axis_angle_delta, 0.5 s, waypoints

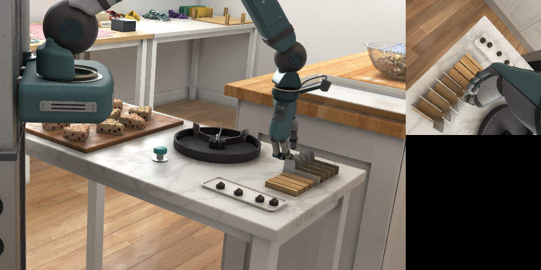R 593 13 76, 45 39 -80, -60 -52 -60, 14, tips 15 32 125, 24 61 125, 7 61 125. Base. Camera 56 -1306 534, 22 93 -30, 98 -21 8

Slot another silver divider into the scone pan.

position: 0.3 0.3 -3.0; gripper: 1.4; thumb: 0.0 0.0 0.0; index: 0.0 0.0 0.0; middle: 0.0 0.0 0.0
